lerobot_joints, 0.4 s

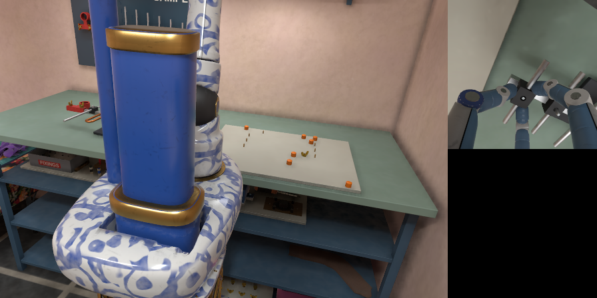R joints -4 17 16 125 -6 39 -62, 398 119 101, -2 1 -100, 6 100 1, 25, tips 0 -16 146, 19 11 146, -19 11 146. Torso joints 533. Base. Camera -657 -236 500, 89 20 -41, 24 -97 6
{"j1.pos": -4.5, "j2.pos": 17.5, "j3.pos": 16.0, "j4.pos": 124.9, "j5.pos": -6.0, "j6.pos": 39.2, "j7.pos": -61.8, "grip.pos": 17, "thumb_x.pos": 0.0, "thumb_y.pos": -16.2, "thumb_z.pos": 145.9, "index_x.pos": 19.4, "index_y.pos": 10.9, "index_z.pos": 146.1, "middle_x.pos": -19.4, "middle_y.pos": 11.0, "middle_z.pos": 146.0, "t1.pos": 532.6, "forward.pos": 0.0, "left.pos": 0.0, "turn_left.pos": 0.0}

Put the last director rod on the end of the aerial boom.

{"j1.pos": -4.8, "j2.pos": 18.8, "j3.pos": 15.7, "j4.pos": 125.3, "j5.pos": -6.7, "j6.pos": 37.4, "j7.pos": -61.2, "grip.pos": 7, "thumb_x.pos": 0.0, "thumb_y.pos": -5.6, "thumb_z.pos": 141.0, "index_x.pos": 3.5, "index_y.pos": 2.7, "index_z.pos": 138.1, "middle_x.pos": -3.5, "middle_y.pos": 2.8, "middle_z.pos": 138.1, "t1.pos": 532.6, "forward.pos": 0.0, "left.pos": -0.2, "turn_left.pos": 0.0}
